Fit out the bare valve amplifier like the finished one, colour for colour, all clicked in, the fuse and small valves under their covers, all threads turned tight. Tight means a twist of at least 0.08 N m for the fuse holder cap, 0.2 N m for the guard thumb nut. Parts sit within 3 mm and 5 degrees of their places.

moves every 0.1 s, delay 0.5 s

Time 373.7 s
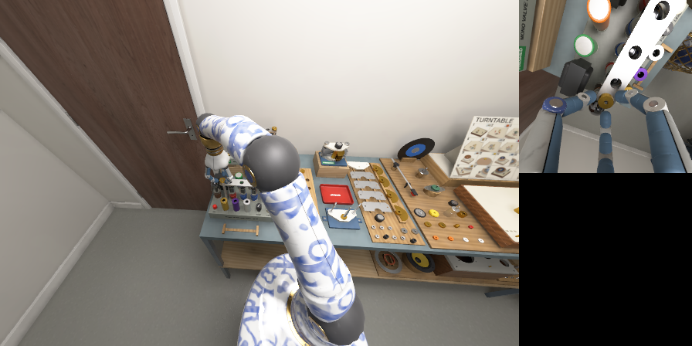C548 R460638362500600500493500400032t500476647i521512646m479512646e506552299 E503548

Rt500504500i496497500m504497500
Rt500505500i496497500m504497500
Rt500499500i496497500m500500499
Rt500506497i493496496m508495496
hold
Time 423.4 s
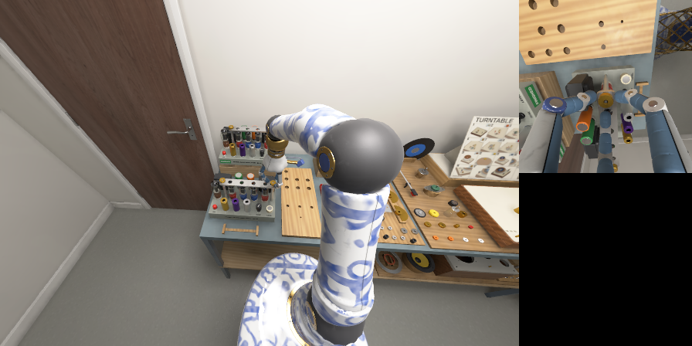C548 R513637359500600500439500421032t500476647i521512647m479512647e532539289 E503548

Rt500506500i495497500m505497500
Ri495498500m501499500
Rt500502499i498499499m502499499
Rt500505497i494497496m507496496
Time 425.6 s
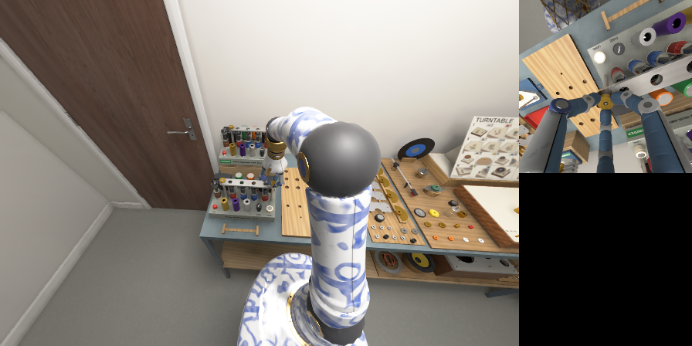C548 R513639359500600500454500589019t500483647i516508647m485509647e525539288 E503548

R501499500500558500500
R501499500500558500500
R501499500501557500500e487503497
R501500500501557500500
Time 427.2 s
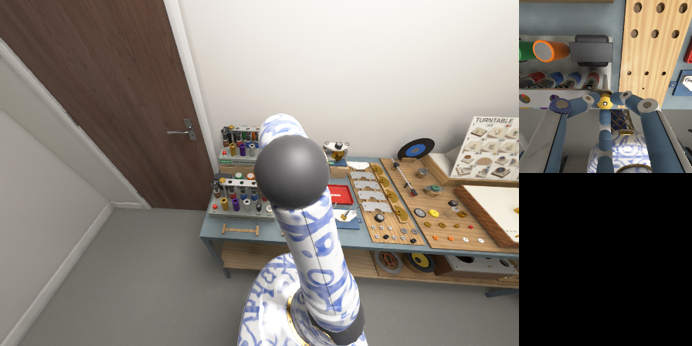C548 R513639359500600500585500447020t500482647i515508646m484509647e511543285 E503548

Rt500495500i504503500m496502500
Rt500496499
hold
Rt500500499
hold
R500498501
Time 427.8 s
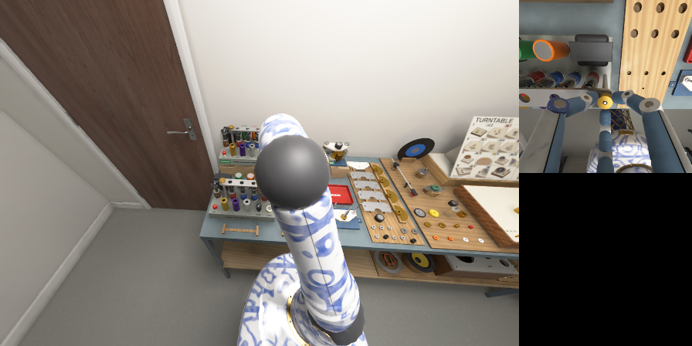C548 R513639359500600500585500447026t500478648i518510647m482510647e511542285 E503548

R500497501500497500500
R500498500500478500500
R500499500500457500500
R501500500500447500500
R500500500500446500500
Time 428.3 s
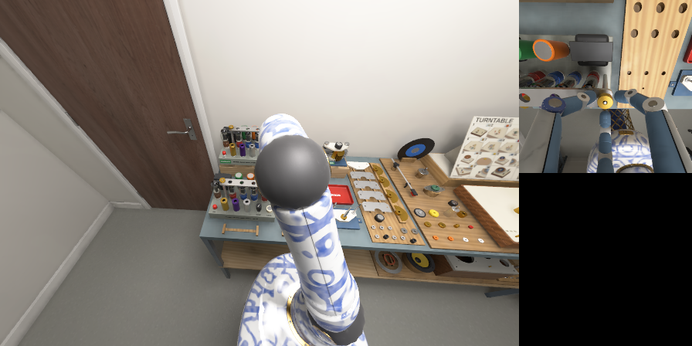C548 R513639359500600500585500447032t500476646i521512647m479511647e511542285 E503548

R500500499500446500500
R500500500500445500500
R500500500500445500500
R500500500500445500500e506499501
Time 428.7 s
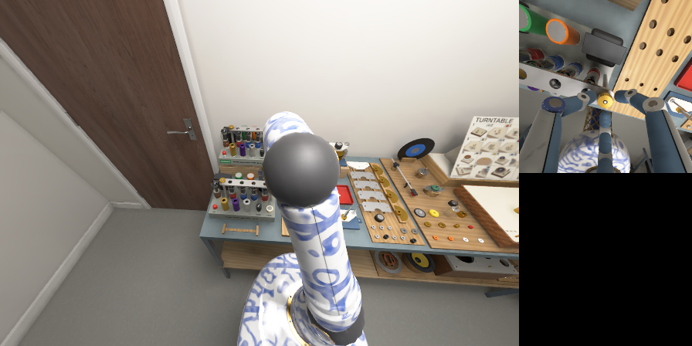C548 R513638359500600500600500496032t500476646i521512647m479511647e515541286 E503548

R500500500499446500500
R500499500499445500500
R501499500500445500500
R500500500500445500500
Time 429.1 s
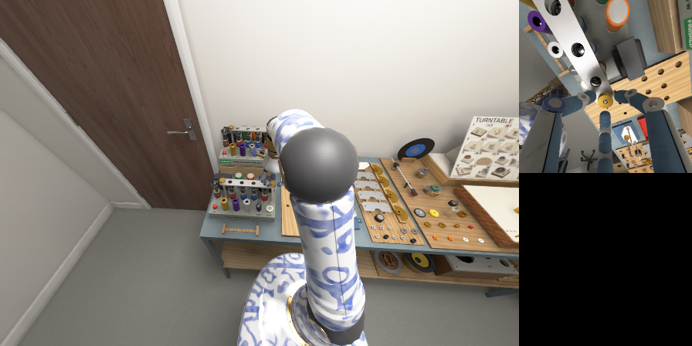C548 R513638359500600500572500569032t500476646i521512647m479511647e520540286 E503548

R500500500500445500500
R500500500500445500500
R501500500500445500500
R500500500500445500500
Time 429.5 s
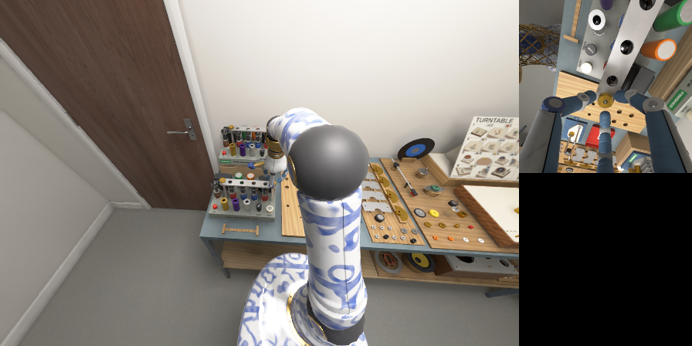C548 R513638359500600500501500600032t500476646i521512647m479511647e523539287 E503548

R500500500500445499500
R500500500500445499500
R500499500499446500500
R500499500499446500500e503500501
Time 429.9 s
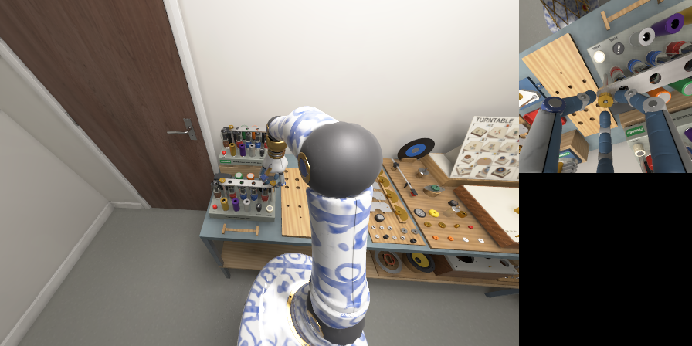C548 R513638359500600500436500577032t500476646i521512647m479511647e526539287 E503548

R500500500500446500500
R500500499500445500500
R500500500500445500500
R500500500500449500500
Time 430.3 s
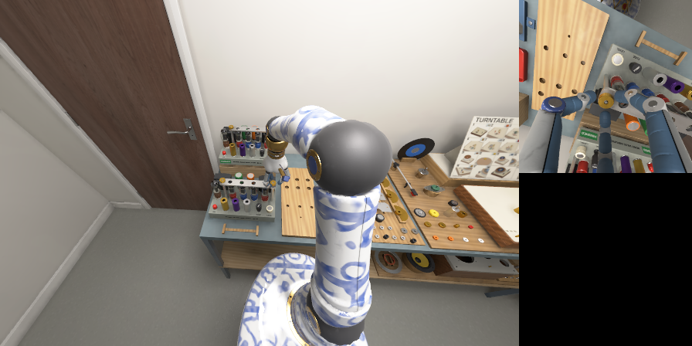C548 R513638359500600500400500507032t500476646i521512647m479511647e529539288 E503548

R500500500500467500500
hold
R500500500500498500500
Rt500503500i497499500m504498499
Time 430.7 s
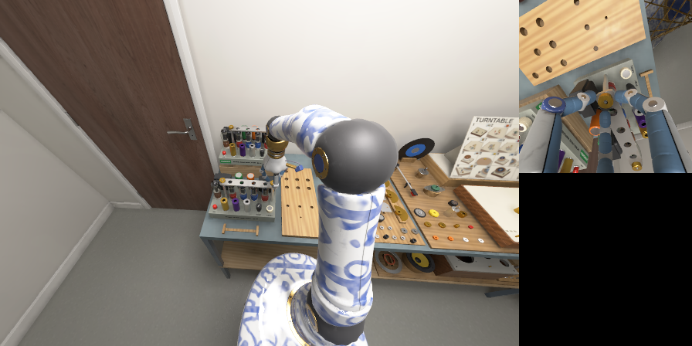C548 R513638359500600500432500427032t500476646i521512647m479511647e531539289 E503548

Rt500505500i495497500m506497499
hold
Rt500505500i495497500m505498500
Rt500505500i495497500m504498500
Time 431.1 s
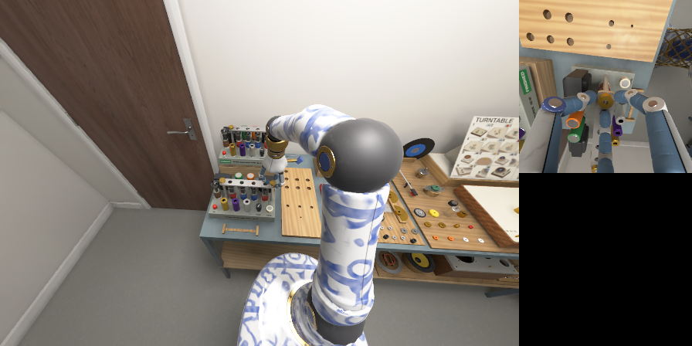C548 R513638359500600500456500410032t500476646i521512647m479511647e532539289 E503548

Rt500505500i499500500m500501500
Rt500501500i497499499m502499499
Rt500505497i491495495m508495496
Rt500506497i490494495m510494496
hold
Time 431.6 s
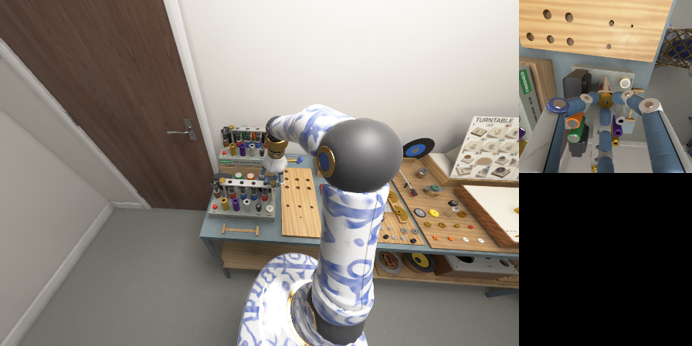C548 R513638359500600500456500410021t500482647i516509647m484509647e532539289 E503548

Ri493496497m508496497
Ri494496497
Rt500502499i492496497m507497497
Rt500503499i491495496m508496496
R501505501t500504498i490495495m510495495
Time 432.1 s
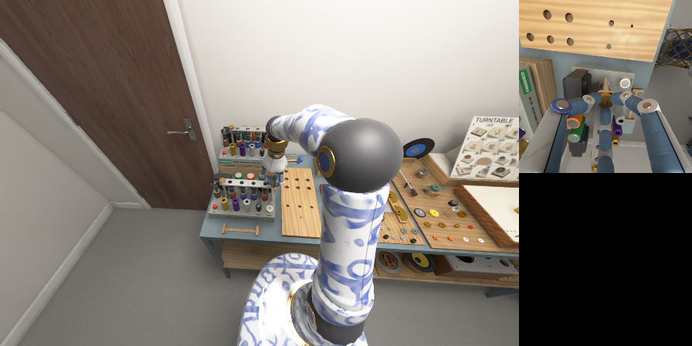C548 R513638359500600500456500410016t500485646i514508646m486508646e532539289 E503548

R501508501t500505497i489494494m511495494
R501512501t500506497i488494494m512494494
R501514501500503500500t500507497i487493493m513494493
R501515501500521500500t500508497i486493493m514493493
R501515501499540500500t500509496i485492492m515492492
R501515501499550500500i484491491m516492491
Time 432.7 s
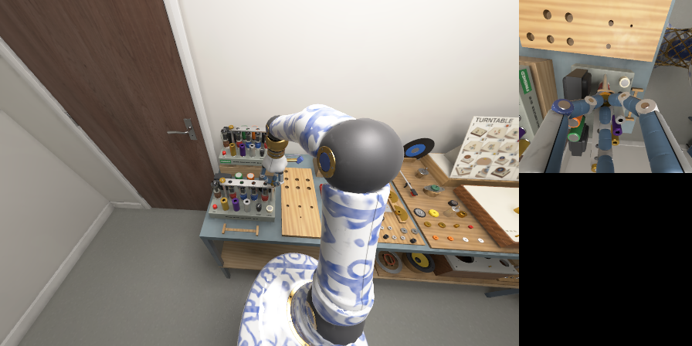C548 R513637360500600500456500410010t500488645i512506646m488506646e533539290 E503548

R501515501499553500500t500510495i483491490m517491490
R501515501499553500500t500511495i482490490m518490490
R501515501499552500500t500512494i481490489m519490489e489504504
R501514500499552500500i480489488m520489488e488503503
